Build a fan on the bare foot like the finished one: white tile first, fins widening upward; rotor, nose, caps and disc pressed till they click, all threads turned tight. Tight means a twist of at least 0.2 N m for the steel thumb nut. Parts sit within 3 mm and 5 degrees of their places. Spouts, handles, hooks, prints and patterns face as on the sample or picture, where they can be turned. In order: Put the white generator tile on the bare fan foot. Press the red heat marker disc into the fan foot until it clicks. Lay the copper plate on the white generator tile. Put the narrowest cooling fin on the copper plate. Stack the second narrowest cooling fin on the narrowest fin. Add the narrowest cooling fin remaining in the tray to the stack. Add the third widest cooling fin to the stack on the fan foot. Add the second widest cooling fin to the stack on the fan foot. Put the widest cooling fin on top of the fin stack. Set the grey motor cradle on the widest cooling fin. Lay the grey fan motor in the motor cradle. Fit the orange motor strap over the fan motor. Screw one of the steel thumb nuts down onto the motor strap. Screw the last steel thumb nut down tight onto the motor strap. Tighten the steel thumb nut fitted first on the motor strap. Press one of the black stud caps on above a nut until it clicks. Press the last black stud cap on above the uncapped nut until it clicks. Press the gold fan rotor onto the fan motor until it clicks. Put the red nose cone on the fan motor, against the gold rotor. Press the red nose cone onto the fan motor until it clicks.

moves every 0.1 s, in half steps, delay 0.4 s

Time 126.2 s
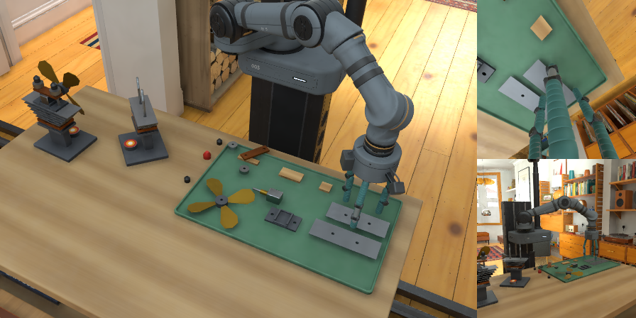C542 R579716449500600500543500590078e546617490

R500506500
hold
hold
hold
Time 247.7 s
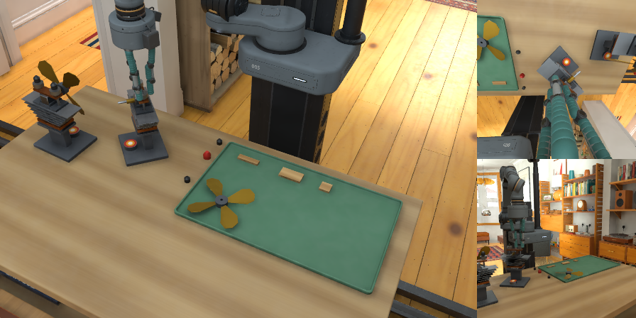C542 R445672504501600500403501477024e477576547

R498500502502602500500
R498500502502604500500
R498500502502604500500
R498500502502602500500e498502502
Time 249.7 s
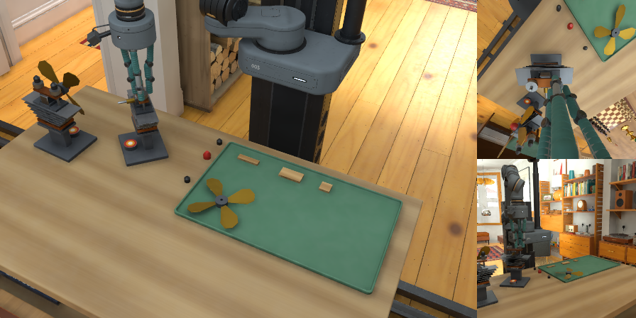C542 R445673504501600500585499448024e479574545

R500500500500478500510
R500500500498452500500
R500500500498426500500
R500500500500406500500
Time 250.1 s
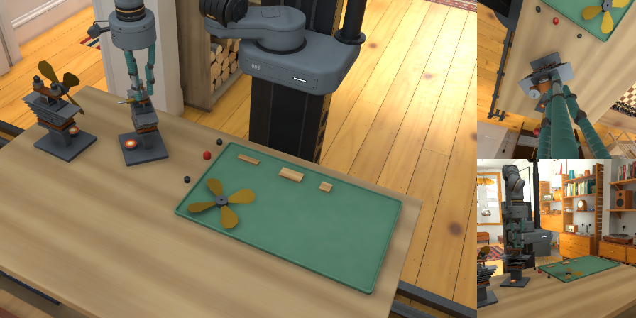C542 R445673504501600500568500427024e479574544

R500500500500396500500
R500500498498394500500e495506509
R500500500498396500500
R500500502498396500500
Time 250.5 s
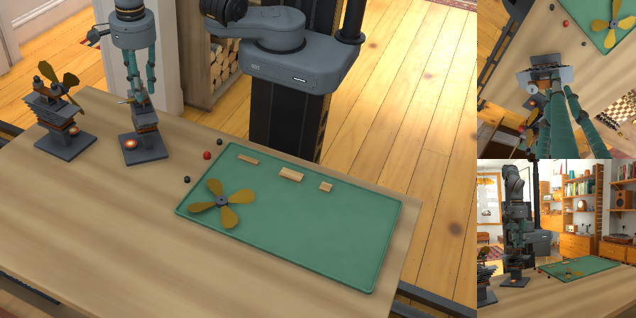C542 R445673504501600500589499454035e479574545

R500500500498394500500
R500500500500394500500
R500500500500394500500
R500500500498396498500
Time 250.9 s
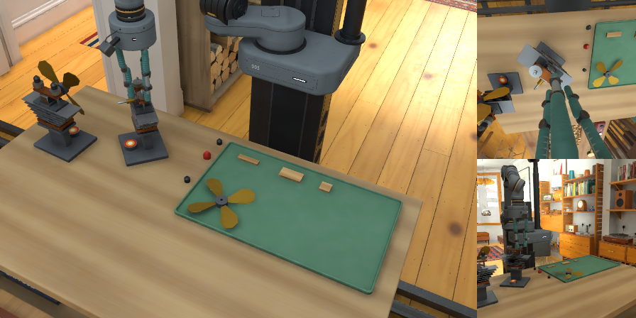C542 R444673504500600500595500531035e478575546

R500500500498396498500
R500500500498394500500
R500500500498394500500
R500500500500394500500
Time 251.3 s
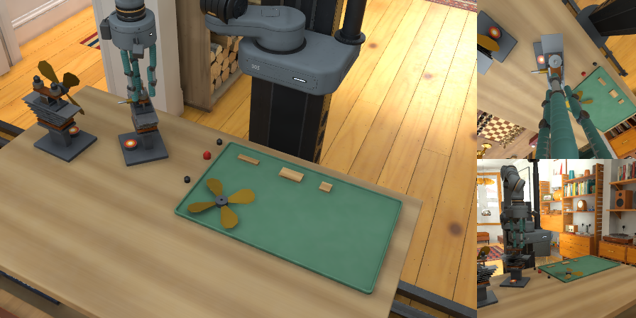C542 R445673504500600500534500594035e478575546

R500500500500396500500
R500500500498396500500
R500500500498394500500
R500500500500394500500e497506506
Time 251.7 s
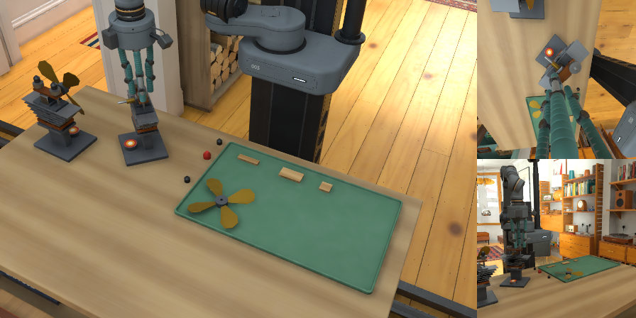C542 R444673504500600500456500590035e477576546

R500500500500396500500
R500500502498396500500
R500500500498396500500
R500500500500394500500
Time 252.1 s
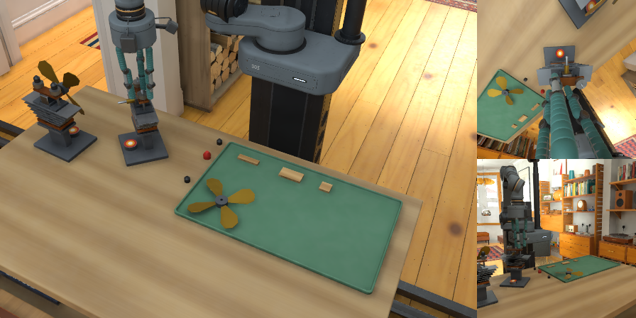C542 R444673504500600500408500540035e477576547

R500500500500394500500
R500500500500396500500
R500500500500396500500
R500500500500394500500
